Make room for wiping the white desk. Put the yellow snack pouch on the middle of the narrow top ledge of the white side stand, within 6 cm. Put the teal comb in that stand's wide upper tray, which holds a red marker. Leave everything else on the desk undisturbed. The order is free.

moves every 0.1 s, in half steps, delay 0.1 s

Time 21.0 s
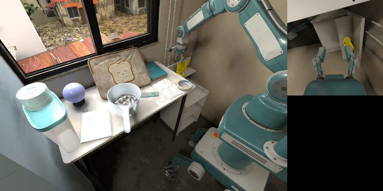C543 R560626472500600501457499590044

R437476407497512501500
R437478407499514502504
R437480407500514500500
R437482407500512500500
R439484408499512502500
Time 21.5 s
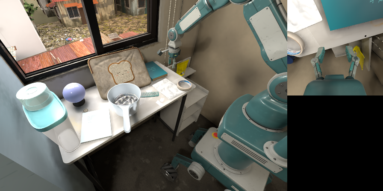C543 R542621448501600501469499595048

R439484408497514501503
R437486407497514501500
R437488407500512500500
R437488407500512500500
R437490407497512501503
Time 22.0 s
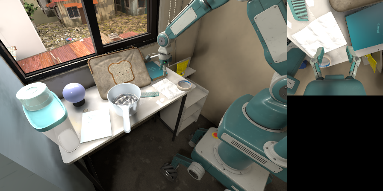C543 R525618423501600501480499598051

R439492408497512501500
R438496410499512502500
R438512423500510500500
R439530440500508500500
R456538464
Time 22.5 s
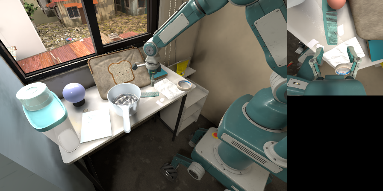C543 R508620401501600501491499600054

R474532484499502502500
R490516498
hold
R502496501
hold
hold
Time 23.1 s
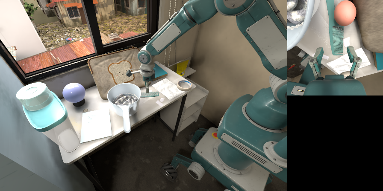C543 R502626397500600501492499600054

hold
R504498501
R505498504
hold
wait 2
R496510500
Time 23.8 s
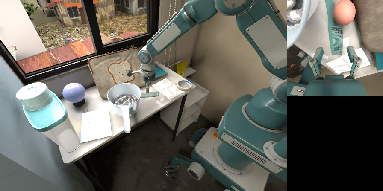C543 R502626398500600501492500600054

R491528501500498500500
R491544501
R493550502
R496544500
R500530500
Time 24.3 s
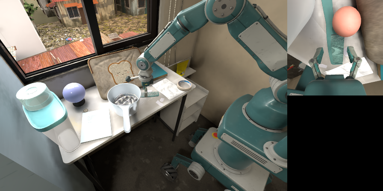C543 R500636398501600500491500600054

R502514501
hold
hold
R503498499500500500460
R503498499500500500460
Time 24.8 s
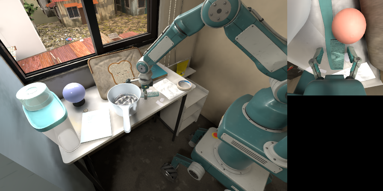C543 R500639398501600500491500600054

R502498501500500500460
R503500503500500500460
R504504501502500501490
R504504501502500501490
R504504501500500500490
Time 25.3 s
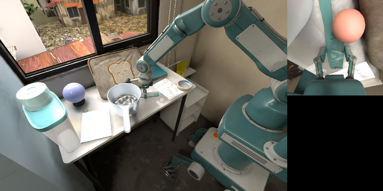C543 R500638398500600500491500600040

hold
hold
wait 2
R515494499
R529484498
R545472496
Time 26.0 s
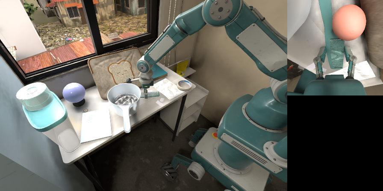C543 R501638398501600500491500600040

R560460493
R569440494
R573424500
R578430521500496500500
R584450543500490500500
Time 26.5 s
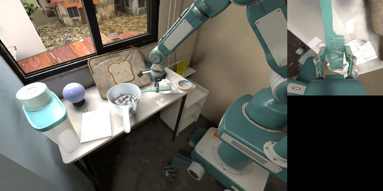C543 R520623399500600500490499600040

R585474563501488498500
R584492573501486498500
R583500579501486498500
R583500579500486500500
R583500579500486500500
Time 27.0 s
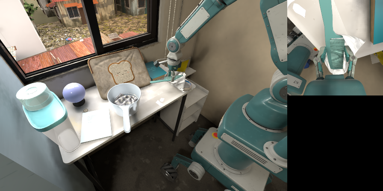C543 R540620415500600500479500598040

R581500578501486498500
R581500578503486499500
R581500578503486499500
R583500579500486500500
R581500578500484500500
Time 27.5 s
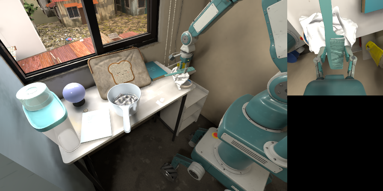C543 R561621436500600500466500594040

R581500578501484498500
R581500578501486498500
R581502578502486501500
R582506576502486501500
R578514575501486498500
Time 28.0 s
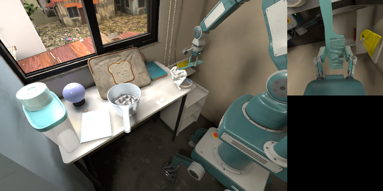C543 R583622457500600500454500589040

R576526574501486498500
R570544568503488499500
R563562560503490499500
R548580548500492500500
R533592536500494500500
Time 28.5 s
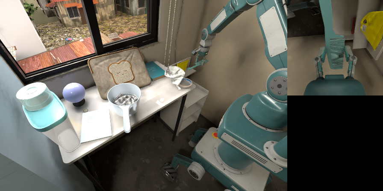C543 R602634475500600500444500583040

R519602522503496499500
R508606514
R502608507
R499610502
R496610500
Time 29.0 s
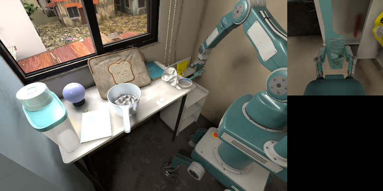C543 R606662480501600500442500581040

R496608500
R497608501
R497606501
R497602501
R497592501
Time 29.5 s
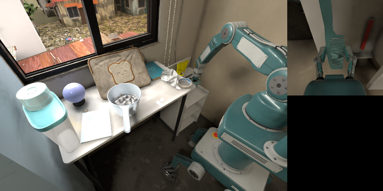C543 R605692480501600500442500582040

R498570499
R498544499
R498520499
hold
hold
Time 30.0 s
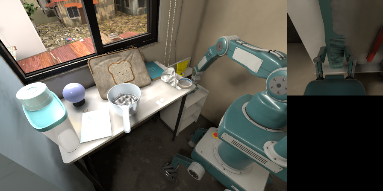C543 R605707481501600500442500582040

hold
hold
hold
R499496497
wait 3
R501508498
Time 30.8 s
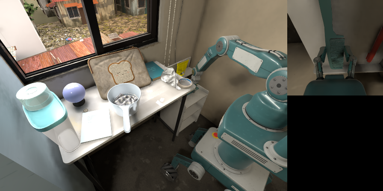C543 R604707481501600500442500582040

R501522498
R501530496
R501530496
R501526498
R501522498
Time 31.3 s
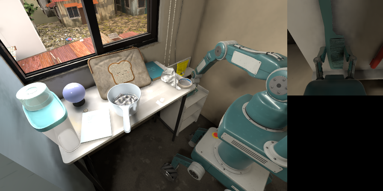C543 R605714480501600500442500582040

R501512498
hold
hold
R501500498500498500516
hold
hold
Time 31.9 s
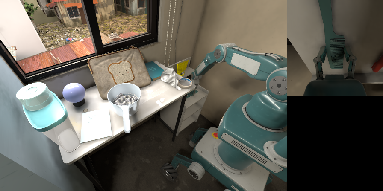C543 R605716480501600500442500581041

hold
hold
hold
R501490498
R501476498
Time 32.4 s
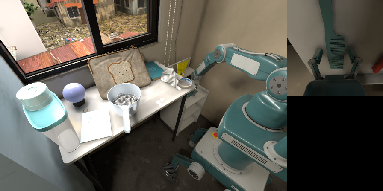C543 R605716480501600500442500581057

R500460500
R498448499
R499448497
R501458498
R501474498
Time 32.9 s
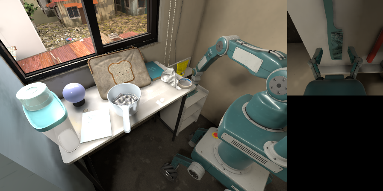C543 R605706480501600500441500581057

R501488498
hold
hold
hold
R499476497
R497452497
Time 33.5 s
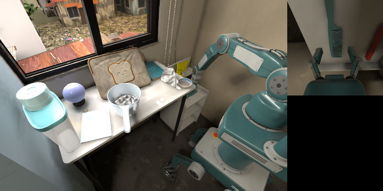C543 R605704480501600500441500581056

R496426499
R495408496
R495392496
R496388494
R496388494
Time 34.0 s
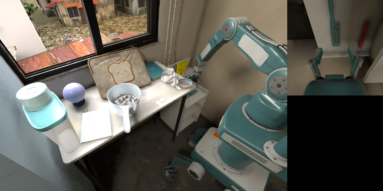C543 R604681479501600500441500581057

R494390493500500500503
R492390493
R489390489
R482390485
R477392481
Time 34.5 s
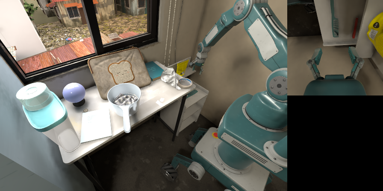C543 R601652477501600501442500581060

R470398473
R460404465
R451412455
R442420450
R434434443
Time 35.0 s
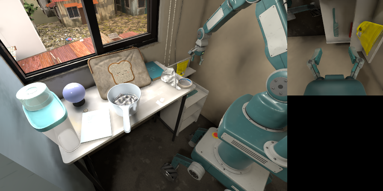C543 R591627469501600501442500581060

R427446438
R423460434
R421470431
R418482428499500502500
R418490428
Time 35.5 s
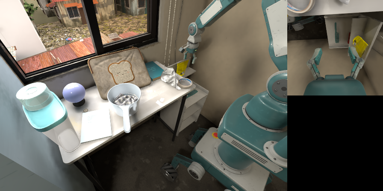C543 R571616452501600501442500581060

R418496430
R418498430
R423500434
R429500439
R448500452
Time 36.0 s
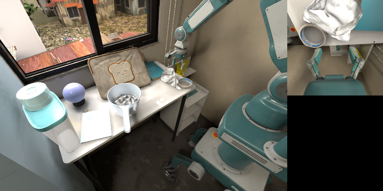C543 R549616434501600501442500581060

R465498467497500501500
R484498485
hold
hold
hold
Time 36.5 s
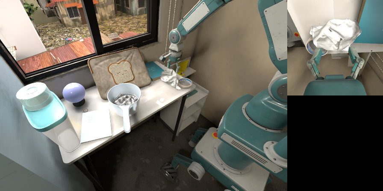C543 R542616428501600500442500581060

hold
hold
R504498501
hold
hold
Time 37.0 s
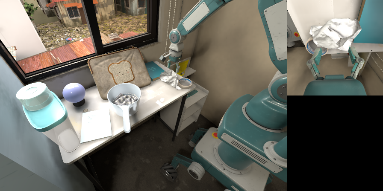C543 R542616429500600500442500581060

R503496499
hold
hold
hold
hold
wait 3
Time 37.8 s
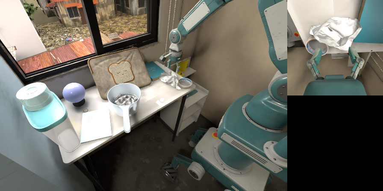C543 R542616429500600500442500581060

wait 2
R500496500502502501500
R493492497505512504500
R483488494510526506496
R471482491518544509500
R463478490524556511493
R462478488526558510500
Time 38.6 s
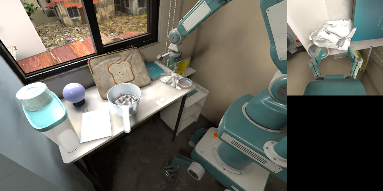C543 R539614428497600508458492590055

R466482487526556506500
R468486488526554504496
R472492489527554502500
R475498488526556499497
R475506486527560496500
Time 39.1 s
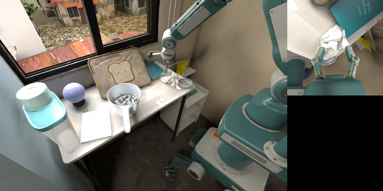C543 R529611425503594533507467594048

R476512484529566492496
R479520483528568487500
R483526483527568485497
R487532482524564481500
R490532481521558480500
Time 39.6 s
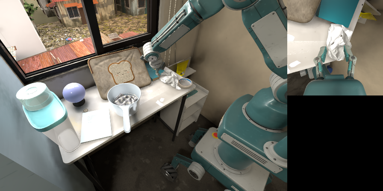C543 R522615421536582545550442564038

R493524485515546484500
R497516490508532490500
R501506496504516495500
hold
hold
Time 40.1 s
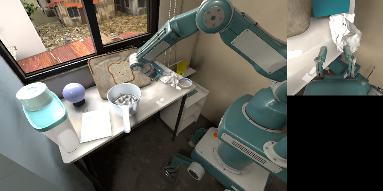C543 R520622417561570536561429536038

R518490513500504500510
R534484528500510500527
R551482541499514502500
R560486544499516502516
R558502539500512500500
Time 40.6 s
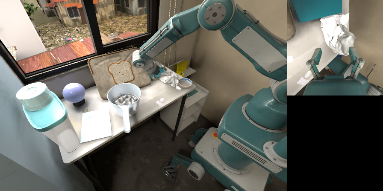C543 R526620422563570533563429532065

R549518528
R536524518
R525520512500500500500
R515512506
R508502501
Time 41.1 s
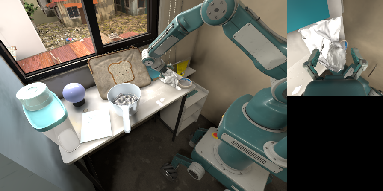C543 R537624430565570529564429529069

hold
R502496501500500500460
R502498501500500500460
R503498499500500500460
R503496499500500500460
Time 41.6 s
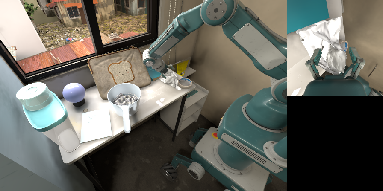C543 R538625430565570529564429529055

R503496499500500500463
hold
hold
hold
hold
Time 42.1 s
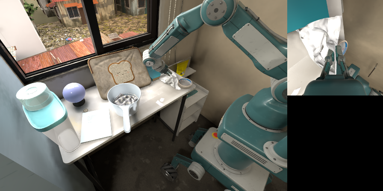C543 R538625430565570529564429528002

hold
hold
hold
hold
hold
